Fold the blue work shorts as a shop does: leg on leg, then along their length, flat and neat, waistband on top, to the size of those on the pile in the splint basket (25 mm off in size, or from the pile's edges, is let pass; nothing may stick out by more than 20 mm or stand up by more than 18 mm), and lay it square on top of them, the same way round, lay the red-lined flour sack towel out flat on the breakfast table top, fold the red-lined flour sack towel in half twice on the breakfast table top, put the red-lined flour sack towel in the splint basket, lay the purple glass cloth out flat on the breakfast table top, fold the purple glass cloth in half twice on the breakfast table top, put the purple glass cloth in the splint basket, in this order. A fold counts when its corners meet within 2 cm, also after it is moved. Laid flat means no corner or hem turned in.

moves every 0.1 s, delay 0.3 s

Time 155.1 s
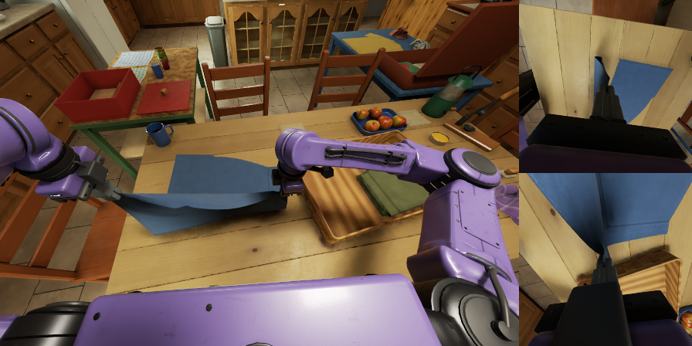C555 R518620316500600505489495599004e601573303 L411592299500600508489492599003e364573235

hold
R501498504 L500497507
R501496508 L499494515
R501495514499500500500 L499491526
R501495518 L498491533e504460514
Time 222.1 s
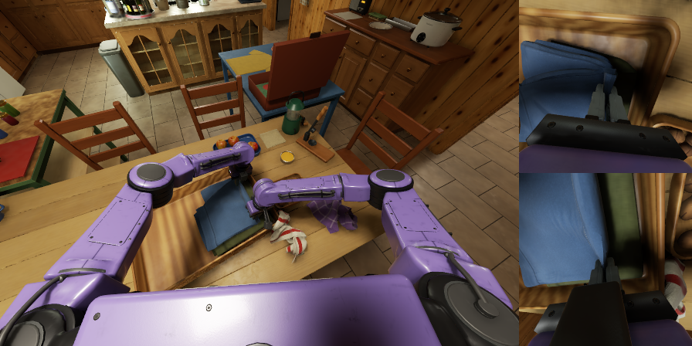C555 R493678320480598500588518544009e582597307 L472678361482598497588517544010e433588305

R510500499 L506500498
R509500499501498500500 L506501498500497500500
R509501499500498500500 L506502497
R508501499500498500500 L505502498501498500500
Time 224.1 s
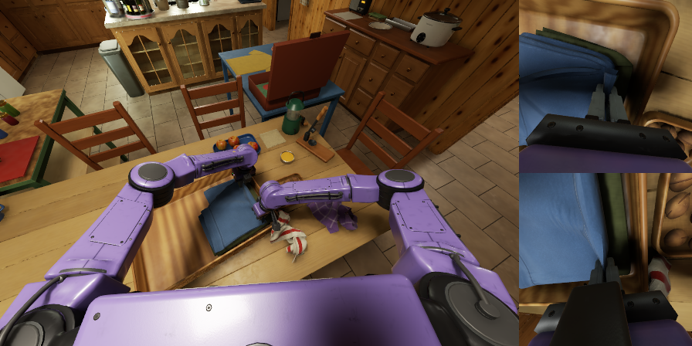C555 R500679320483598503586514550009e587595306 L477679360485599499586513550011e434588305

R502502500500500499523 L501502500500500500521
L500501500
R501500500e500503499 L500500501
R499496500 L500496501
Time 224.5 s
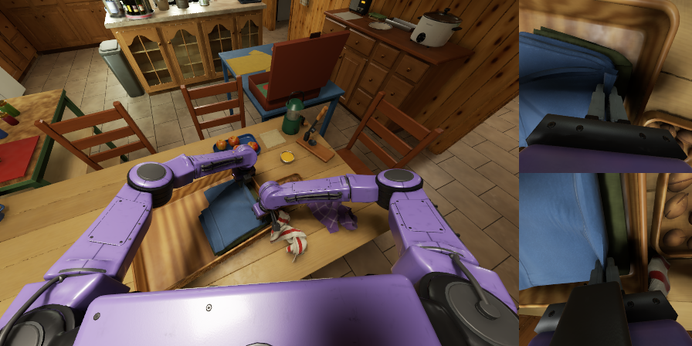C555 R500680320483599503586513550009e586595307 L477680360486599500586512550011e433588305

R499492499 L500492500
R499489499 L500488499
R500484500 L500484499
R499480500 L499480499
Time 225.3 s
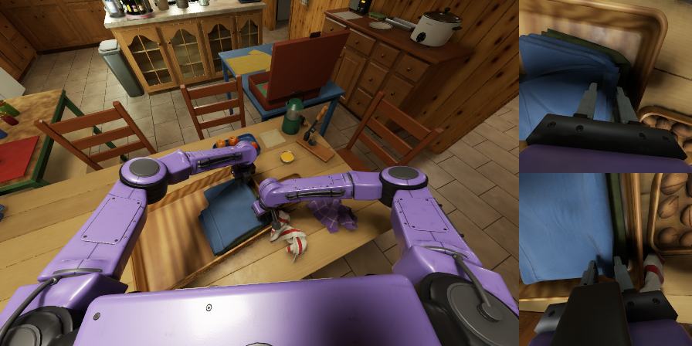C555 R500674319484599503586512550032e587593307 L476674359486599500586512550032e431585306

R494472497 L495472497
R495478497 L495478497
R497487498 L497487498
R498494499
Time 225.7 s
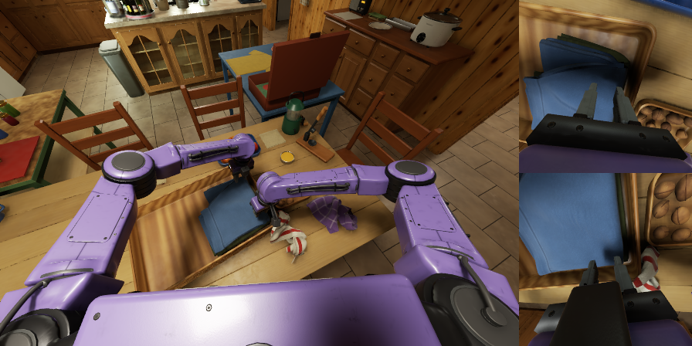C555 R498663319484599503586512550032e588588308 L475663359486599500586512550032e426579306

hold
L500500500
hold
R499500500500500500483 L499500499500500500491
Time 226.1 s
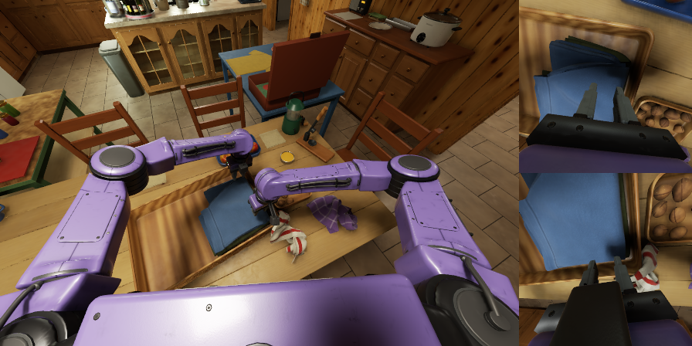C555 R497659318484599503586512550032e587585309 L474659358486599500586512550032e423575306

R492500497500499499500e491503503 L494500498500500499500
R483501493500499498500e482505506 L488500497500499498500
R471501489499499497500 L481501496500499497500
R463502487499499496500 L475502495500499496500e474501494
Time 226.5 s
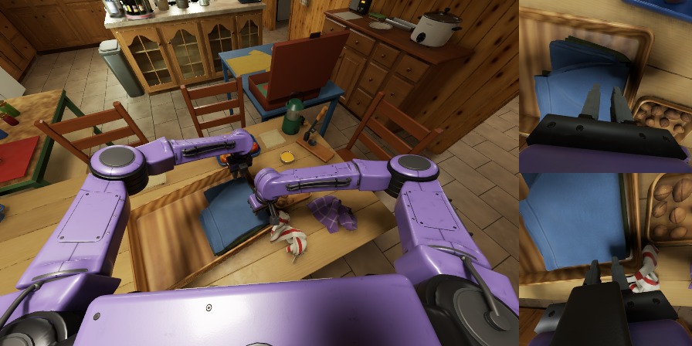C555 R497659318484599503586512550015e587585309 L474659358486599500586512550023e423575306

R459503485499499496500 L472503495500499496500e469502490
R459504484500499495500 L471504494500499496500e469503489
R460505484499499495500 L472505494500498496500e472503489
R461506485499498495500 L472507494500498496500e473503488
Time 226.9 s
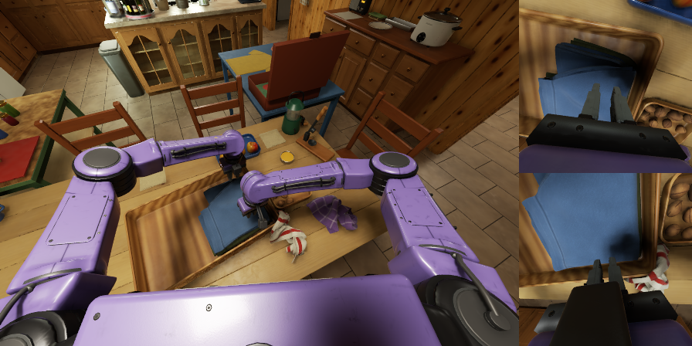C555 R487659314488599502586509551015e578585312 L467659357489599500586509551023e416574304

R461508485499498495500 L472508493500498495500e473504487
R461510484500498495500 L471511493500499495500e472505485
R462513484500499496500 L471513493500499496500e475508485
R463516485500499497500 L472517493500499497500e479509486
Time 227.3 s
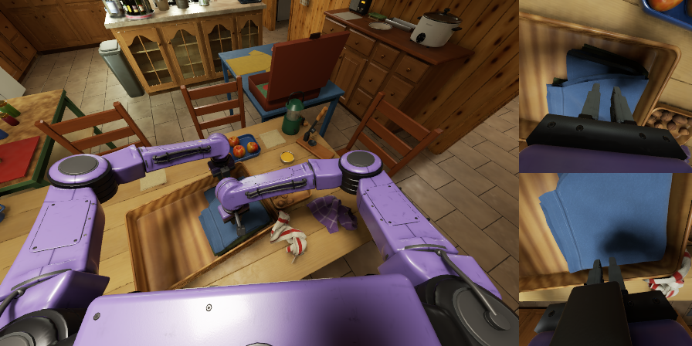C555 R475661310494600501586505552015e560587314 L459661355494600500585505552023e406576300

R468522487 L475523494
R473528489 L479528495
R480527492500500500500 L484527496
R486522495e485515489 L490521498
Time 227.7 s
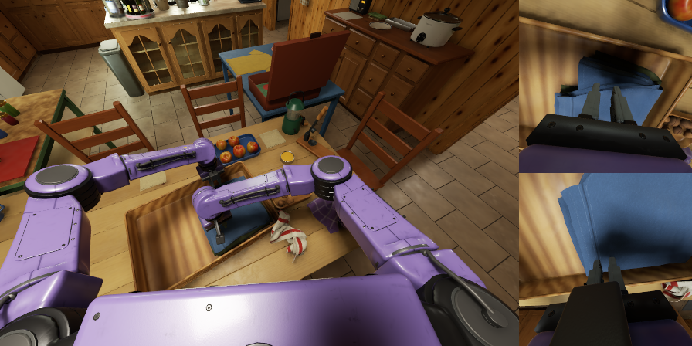C555 R460666304500600500585500553015e543589311 L448666352499600500585500553023e397578295

R493518498e493514492 L494518499500500500500
R498518499 L498517499
R500516500 L500516499
R501514500 L501513500
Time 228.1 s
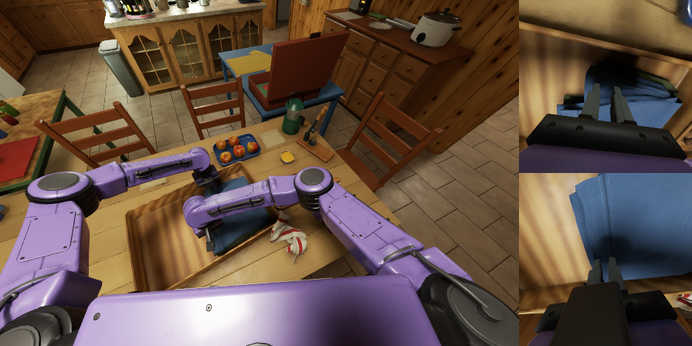C555 R453674301501600500584499554015e533594306 L442674351500600500584500553023e395581293

R500510500 L500510500
R500507500 L500507500
hold
hold
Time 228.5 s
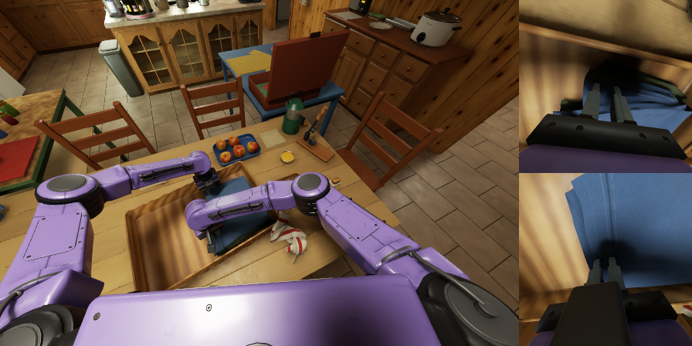C555 R453680301500600500585500553015e532597305 L442680351500600500584500554023e396584293

L500500500
hold
hold
hold
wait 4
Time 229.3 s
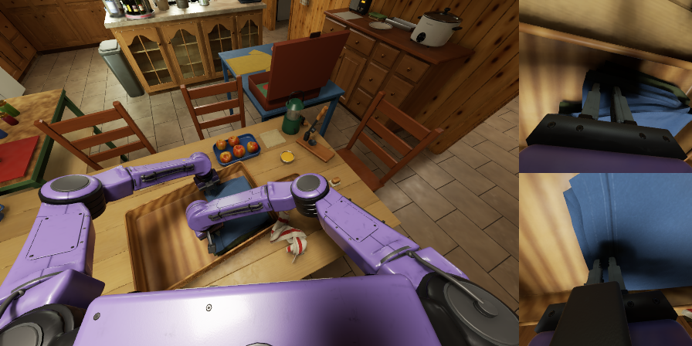C555 R453681301500600500585500553015e532598304 L442681351500600500584500554023e397585293

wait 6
R500502500 L500501500
L500502500
R501503499
L500502501
R501502498 L499501502
R502501497 L499501503
R502501495 L498500504
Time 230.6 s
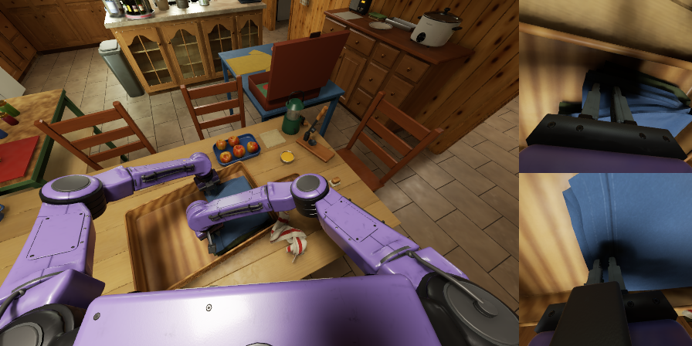C555 R453682301500600500585500553015e531598304 L442682351500600500584500554023e397585294

R503501495 L498501505
R503501495 L497501505
R503501495 L498501504
L498500503
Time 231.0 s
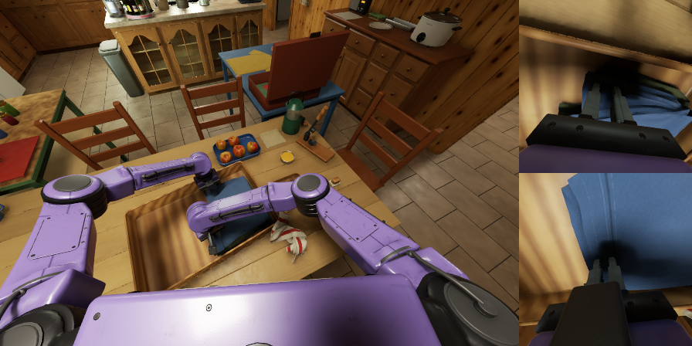C555 R453682300500600501584500554015e532598304 L441682352500600500584500554023e397585294

R502501496
hold
hold
hold
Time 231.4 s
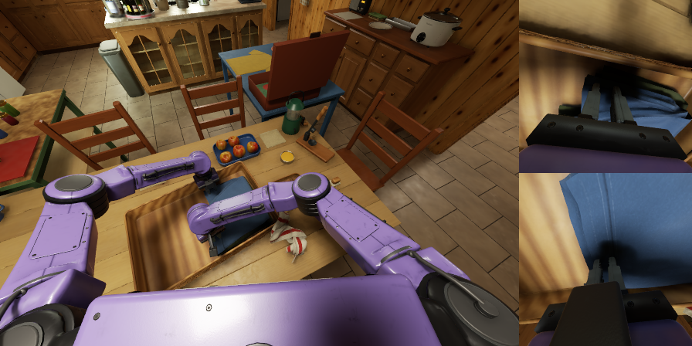C555 R454682298500600501585500553015e532598305 L440682353500600500584500554023e398585294

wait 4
R501501498
R502501497
R502501496
R502501496
Re502504499
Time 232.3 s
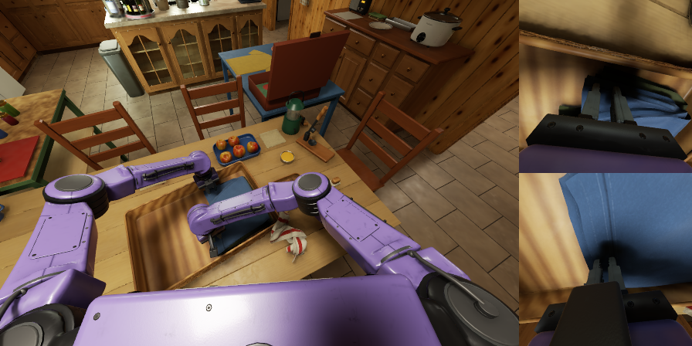C555 R454682298500600501584500554015e533598305 L440682353500600500584500554023e398585294

hold
R500500499 L500499501
R500498499 L500497501
R500495499 L500494501
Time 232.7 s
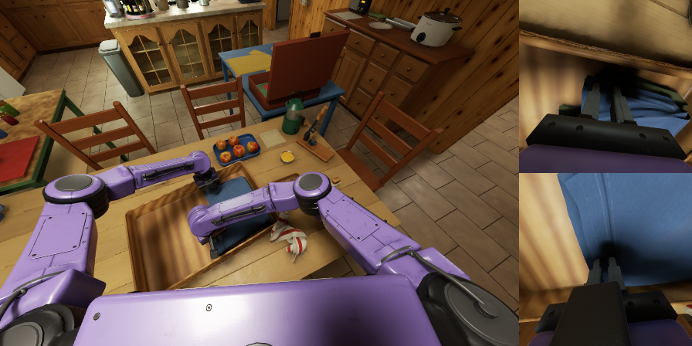C555 R455682297500600501585500553015e533598305 L440682353500600500584500554023e398585294

R500490499 L500490500
R500483500 L500483500
R500478500 L501479499e493492497
R500483500 L500483500
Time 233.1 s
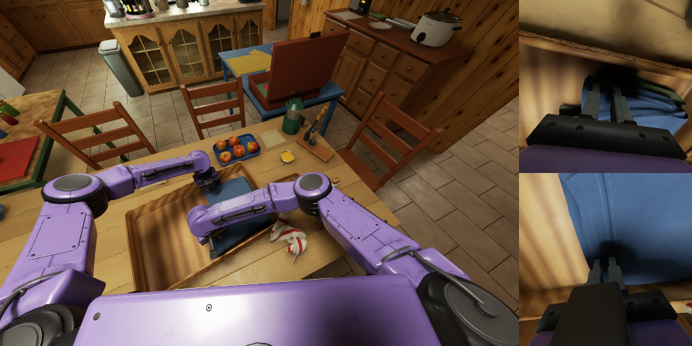C555 R455681296500600500584500553015e533598305 L440680353500600500584500554023e398585294

R501491500 L500491499
hold
hold
R500500500
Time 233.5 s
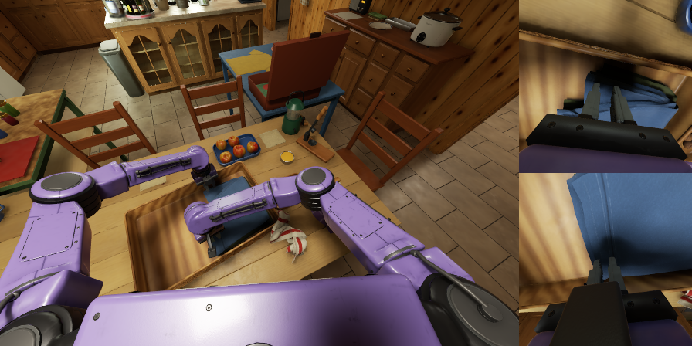C555 R455674297500600500585500553015e534594307 L440675353500600500584500554023e395582293

R501499500500500500532 L500499500500500500524
R506491502e509497504 L500493498
R513482506e516493508 L500485497
R522472510 L499476494
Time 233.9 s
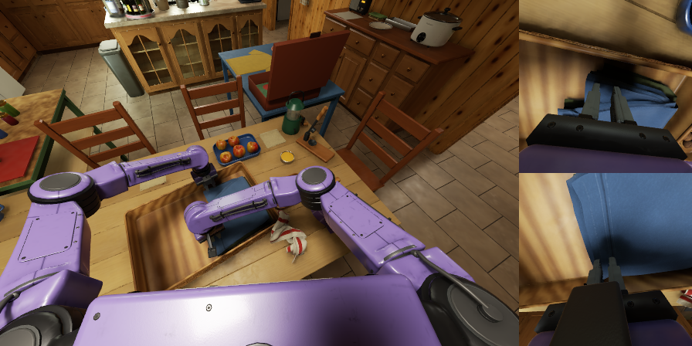C555 R455674297500600500585500553016e534594307 L440674353500600500584500554023e395582293

R530466513 L499471492
R536465515e539475516 L498470489
R540467516500501500500e543478513 L498471488
R544474517500502500500e545483509 L497475486499498500500
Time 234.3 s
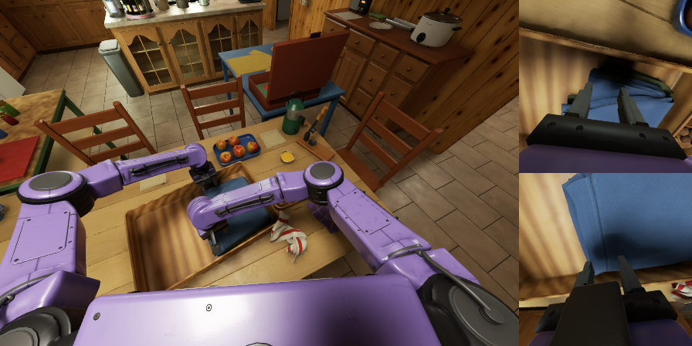C555 R460668299500600500585500553047e539592309 L440669352500600500584500554047e394580292

R547478518499504499500e548483506 L497477485499496500500
R549482517499505499500e549483503 L496480484499495500500
R550484517499506499500e550486499 L497480484500495500500
R550485516500506499500e551486496 L496481483500495500500
